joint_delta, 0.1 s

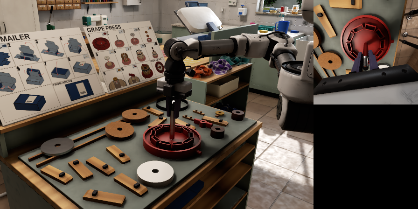R joints 64 103 -83 122 -75 89 -40, 642 -10 1013, 0 0 -100, -99 -15 0, 17. Torso joints 668. Base. Camera 94 712 1412, 61 -70 -37, -75 -66 2

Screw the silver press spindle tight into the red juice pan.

R505530485501517471773483 B500500500
